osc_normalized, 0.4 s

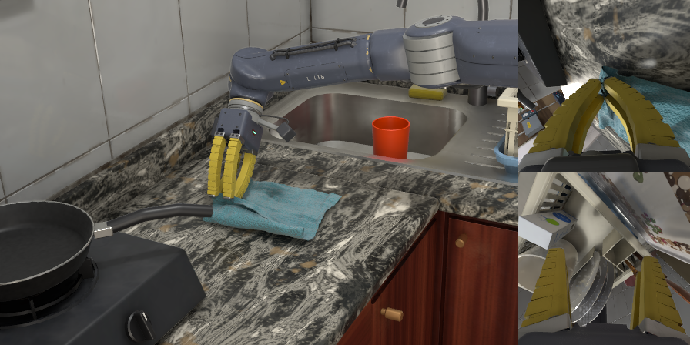R 639 0 1134, 0 0 -100, -3 -100 0, 110. L 475 813 953, -58 35 -74, 63 -38 -68, 1. Camera -749 882 1575, 90 -10 -43, -14 -99 -6

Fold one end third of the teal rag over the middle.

[0.000, 0.000, 0.000, 0.000, 0.000, 0.000, -1.00, 0.084, -0.048, -0.082, 0.099, 0.146, -0.078, 0.99]
